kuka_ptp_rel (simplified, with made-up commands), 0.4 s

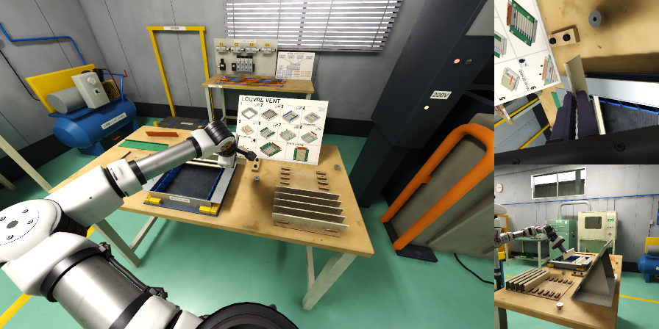R joints -69 100 83 117 105 62 47, 803 51 144, 63 -10 -77, -75 16 -64, 5. Torso joints 548. Base. Head 0 39. Camera 256 0 551, 78 0 -63, 0 -100 0

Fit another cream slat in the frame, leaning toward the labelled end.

PTP_REL {A1 -7.18, A2 -5.32, A3 1.01, A4 -4.23, A5 1.11, A6 -6.58, A7 11.71}
GRIP(0.0)
